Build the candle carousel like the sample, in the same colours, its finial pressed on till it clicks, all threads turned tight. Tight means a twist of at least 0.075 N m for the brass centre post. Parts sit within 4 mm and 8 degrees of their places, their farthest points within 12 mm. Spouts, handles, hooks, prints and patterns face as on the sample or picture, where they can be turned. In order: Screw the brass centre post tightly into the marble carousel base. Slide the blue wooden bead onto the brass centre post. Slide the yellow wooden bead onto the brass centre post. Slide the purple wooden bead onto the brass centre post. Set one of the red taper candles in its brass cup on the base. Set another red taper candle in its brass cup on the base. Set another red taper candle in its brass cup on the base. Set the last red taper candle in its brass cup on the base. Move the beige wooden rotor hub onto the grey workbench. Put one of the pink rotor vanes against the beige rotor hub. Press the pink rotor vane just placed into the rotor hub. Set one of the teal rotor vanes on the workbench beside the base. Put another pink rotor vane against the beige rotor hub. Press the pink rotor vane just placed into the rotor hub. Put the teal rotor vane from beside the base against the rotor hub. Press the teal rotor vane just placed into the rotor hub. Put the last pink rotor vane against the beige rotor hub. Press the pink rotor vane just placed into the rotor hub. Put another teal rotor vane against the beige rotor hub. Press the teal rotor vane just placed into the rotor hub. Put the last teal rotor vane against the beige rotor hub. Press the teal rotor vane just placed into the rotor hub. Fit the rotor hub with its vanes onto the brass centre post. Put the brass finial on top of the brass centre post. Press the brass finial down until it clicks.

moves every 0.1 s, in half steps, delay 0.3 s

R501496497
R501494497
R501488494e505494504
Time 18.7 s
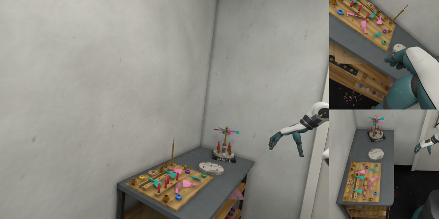C506 R646557461500600500421500561096t515488623i521606624m504606625r487607622l472604602e735539426

R501478494e507484503
R503468493501500502500e508472502
R501464494e508464502
R502456496e508456502
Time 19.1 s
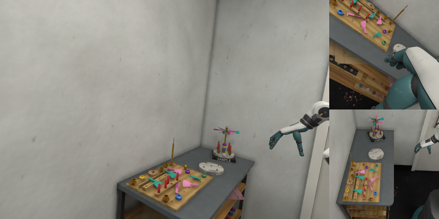C506 R646556461500600500421500561096t515488623i521606624m504606625r487607622l472604602e735539426

R501452497e506450498
R499446496e504446495
R499448496e505448497
R501450497e506450498
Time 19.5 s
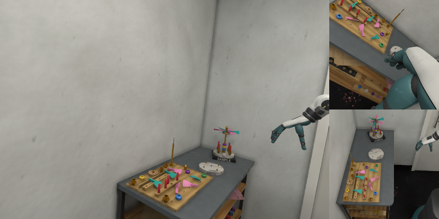C506 R647548461499600500421499561096t515488623i521606624m504606625r487607622l472604602e736530425

R499456498e506454501
R499458498e506456501
R499458498e506456501
R499460498e507456503
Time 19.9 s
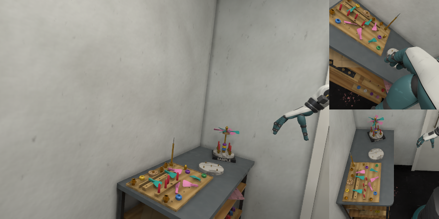C506 R647537461499600500421499561096t515488623i521606624m504606625r487607622l472604602e737518423

R498458497e506454501
R498458497e506454501
R497454499e504452499
R497456499e504454502
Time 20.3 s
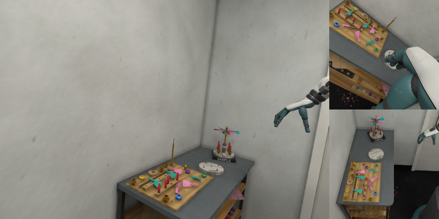C506 R647529461499600500421499561096t515488623i521606624m504606625r487607622l472604602e737508422

R497454499e503454501
R496456498e503456501
R496458498e504458502
R498458497e505458504
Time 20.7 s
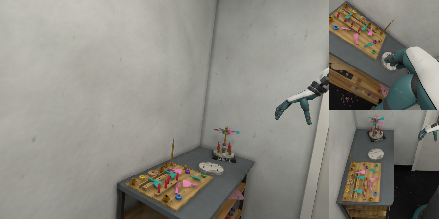C506 R647520461499600500421499561096t515488623i521606624m504606625r487607622l472604602e737497421

R497456499e504456502
R497456499e504456502
R497456499e502456503
R496458498e504458502
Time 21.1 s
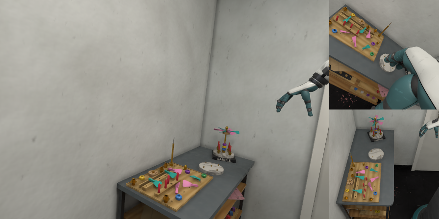C506 R647511461499600500421499561096t515488623i521606624m504606625r487607622l472604602e738487420

R496456498e502458503
R497456499e502458503
R496456501e502456503
R496458501e503458505
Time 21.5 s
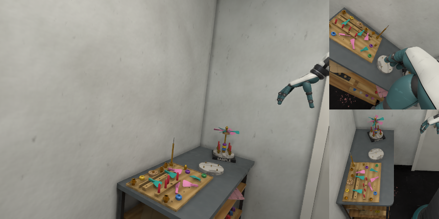C506 R647502461499600500421499561096t515488623i521606624m504606625r487607622l472604602e738477420

R494458499e502458503
R496460498e503460505
R497458499e503460505
R497456499e502458506
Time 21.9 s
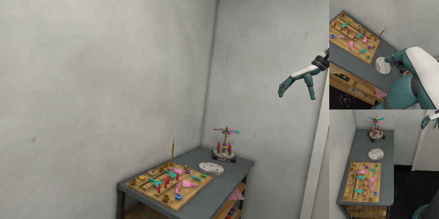C506 R647494461499600500421499561096t515488623i521606624m504606625r487607622l472604602e737467420

R496454501e501456504
R494460499e502458506
R496466498499500498500e504462509
R497474499e507472510
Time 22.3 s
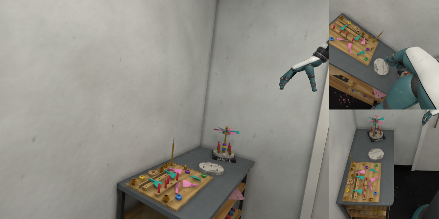C506 R647485461499600500421499561096t515488623i521606624m504606625r487607622l472604602e738458420

R497480499e505484508
hold
hold
hold
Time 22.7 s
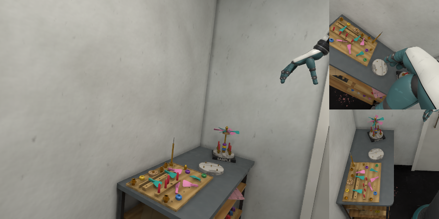C506 R646478461500600500421500561096t515488623i521606624m504606625r487607622l472604602e738449420

hold
hold
hold
B503499503
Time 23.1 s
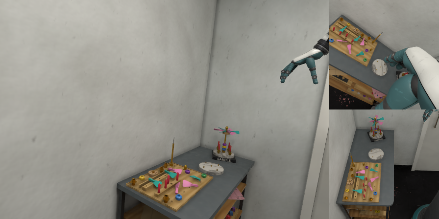C506 R647478461500600500421500561096t515488623i521606624m504606625r487607622l472604602e738448420

B510496509
B519492519
B529489528
B537487535
B543485540
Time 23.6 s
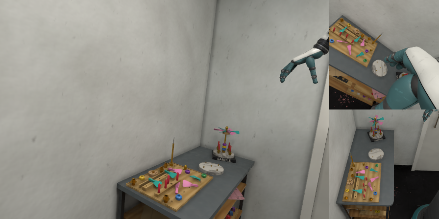C506 R645478461500600500420500560096t515488623i521606624m504606625r487607622l472604602e736448423

B546483544
B549483547
B548484546
B544485542
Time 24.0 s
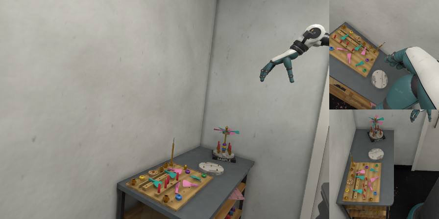C506 R625478474500600499415500552096t515488623i521606624m504606625r487607622l472604602e719448443

R497494492 B539486537
B532488532
B523491523
B514495514
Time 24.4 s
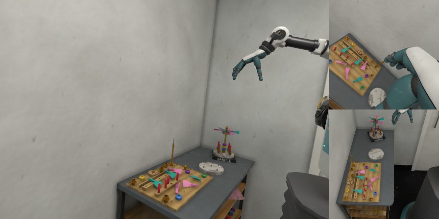C506 R597478484500600500409500540096t515488623i521606624m504606625r487607622l472604602e696448465

R511494491501500502500
hold
hold
hold
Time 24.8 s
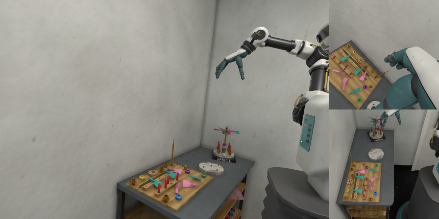C506 R580478489500600500406501534096t515488623i521606624m504606625r487607622l472604602e681448477

R492500505
hold
hold
hold
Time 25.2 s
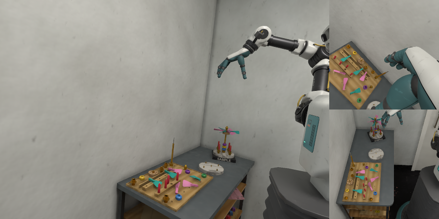C506 R582478487500600500406500533096t515488623i521606624m504606625r487607622l472604602e681448477

hold
hold
hold
R497498499i501500500r500487501l500497502
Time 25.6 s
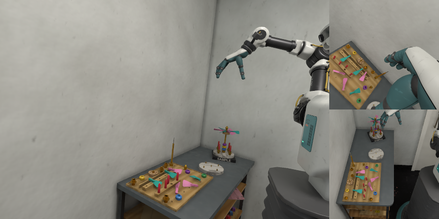C506 R581478488500600500406500533096t515488623i521606624m504606625r487607622l472604602e681448477

Ri502500500m501500500r500460494l502476507
Rm502500500r502439468l506444494
Ri502500500m502500500r503448451l507438465
Rr502474452l505460454
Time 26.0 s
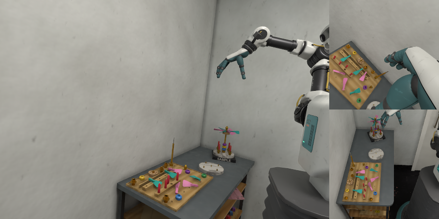C506 R582478488500600500406500533096t515488623i521606624m504606625r487604622l472604603e681448477

Rr501495473l502489463
Rr500500490l500501487
Rl501500497
R495498496498500501500r500500499l501500498
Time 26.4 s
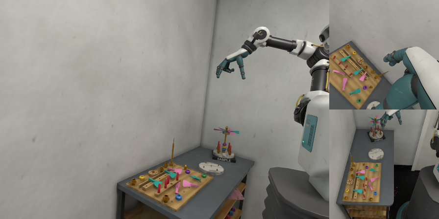C506 R582478488500600500406500533096t515488623i524605624m506606625r490540577l479538576e681448477

R490498492495500503500l500501497
R484500487487502506500
R475500480479502511500
R466498474470504517500
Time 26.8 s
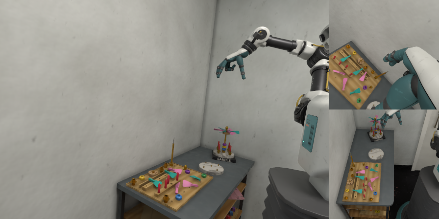C506 R581478488499600500406500533096t515488623i524605624m506606625r490540567l479538562e681448478

R460496469461506521500
R455490465450508523500
R452484462442510524500
R449474462431514526500
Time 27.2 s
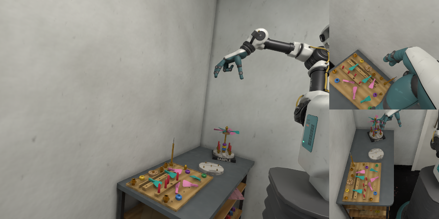C506 R577478484491599485406497535096t515488623i524605624m506606625r490540566l478539559e680450481

R448466467421518525500
R449456481410520523500
R450452497402522518500
R450448518391526516500
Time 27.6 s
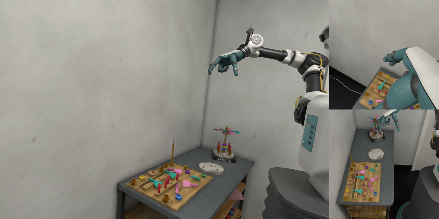C506 R567475475473581448410498544096t515488623i524605624m506606625r490540566l478539559e678456490

R454452542382528510500
R455464567375530505500
R457484592367532498500
R458514611363532491500
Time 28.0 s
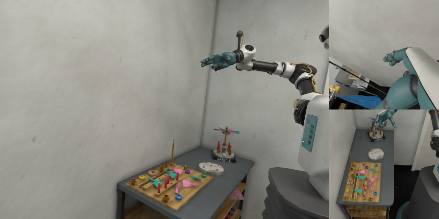C506 R556463473453525415417521552096t515488623i524605624m506606625r490540566l478539559e675468501

R459548624361530485500
R460590629354530481500
R466630620352530475500
R473660601361530469500
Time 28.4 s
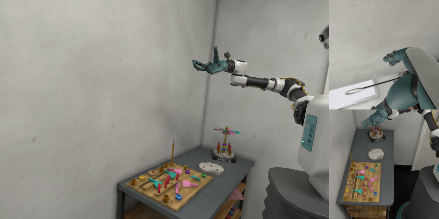C506 R547457493435452441428563528096t515488623i524605624m506606625r490540566l478539559e672487511

R485672586384532466500e492586505
R500648588407538463500e496552501
R517648596410544461500e494534499
R533644591409548459500e497520499
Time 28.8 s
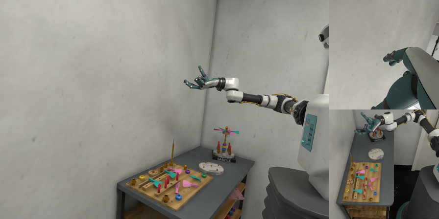C506 R539484522420444521441572464096t515488623i524605624m506606625r490540566l478539559e669510516

R543658570407546460500e496530498
R551640541413544461500e497518499
R557640518414542463500e495524496
R559616509415544469500
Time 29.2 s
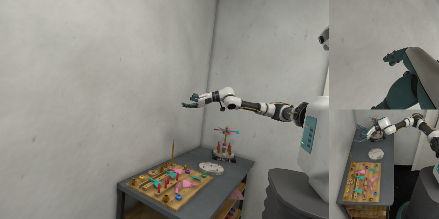C506 R543520544426499567443553437096t515488623i524605624m506606625r490540566l478539559e669520516

R557592503419546474500
R553576494423546476500
R544560483430540481500
R540550477438536481500
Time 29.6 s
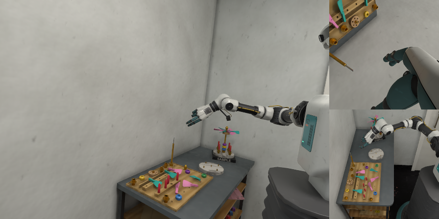C506 R555550550455559567432526432096t515488623i524605624m506606625r490540566l478539559e668524516

R536538474445532481500
R529528474451526484500
R524518477461520487500
R519514478466518489500
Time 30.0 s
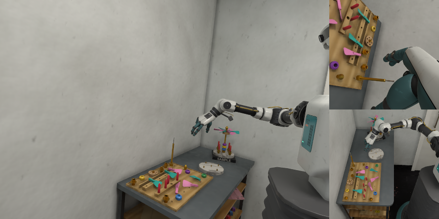C506 R566566547483592537415506447096t515488623i524605624m506606625r490540566l478539559e667526515

R514508481475514490500
R508504487484508494500
R505500492492504498500
R502498496497502499500
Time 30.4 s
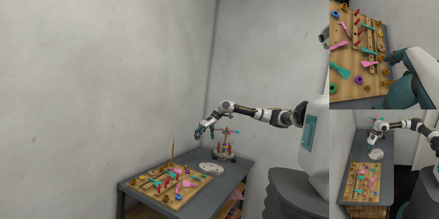C506 R572572542497600508408500461096t515488623i524605624m506606625r490540566l478539559e667528515

hold
R501496497
hold
R499496498t500506501i500491501m500493500
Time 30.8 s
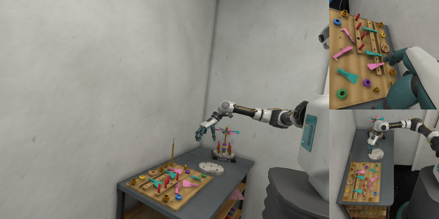C506 R574573540500600500406500465096t515488623i524605624m506606625r490540566l478539559e667528515

R493494500500504500500t500512501i500485501m500488500
R484490505500508500500t500512501i500486501m500488500
R473486513500516500500t500513500i500489500m500488500
R459484522500524500500t500512500i500489500m500488500
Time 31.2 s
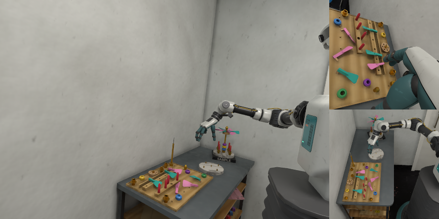C506 R574573540500600500406500465096t515489623i524603625m506605625r490540566l478539559e667528515

R446486528502530499500t500513500i500489500m500488500
R437490532502536499500t500513500i500489500m500488500
R431492533502538499500t500511500i500488500m500488500
R434494534502538499500t500510500i500488500m500488500
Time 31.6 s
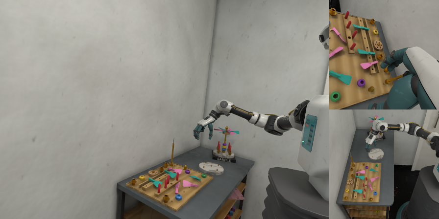C506 R568571543500600499403499476067t515505624i524586626m506589625r490540566l478539559e659539513

R434498534502538499500t500509500i500494500m500490500
R435502535502538499500t500504500i500496500m500495500
R435506535503538501500t500503500m500497500
R435508535503538501500t500499500
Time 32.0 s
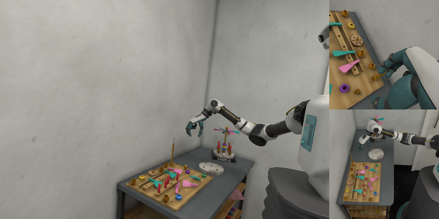C506 R555569550500600499400500502039t515519624i524571626m506574625r490540566l478539559e637552507

R436512534503538501500t500505499i499497499m500497499r500500499l501500499
R440516532503538501500t500501500i500500499m500499500r501500500l501500500
R448522529503534501500t500504499i500498499m500498499r500500499
R455528527503530501500t500500501i500502500m500501500r500500501l500500501
